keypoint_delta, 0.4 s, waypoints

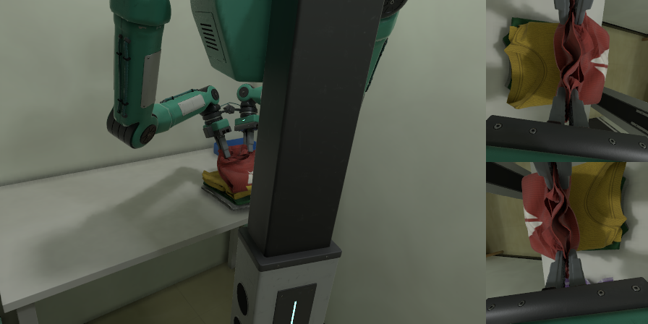R 60 444 1195, 8 88 -46, -64 40 65, 7. L -23 445 1124, 40 90 -20, 50 -39 -78, 7. Base. Camera 603, 3 38 92, 100 -9 0

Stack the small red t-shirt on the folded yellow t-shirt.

R487531515507495494507497492 L489530514507493489503499495 B500500500
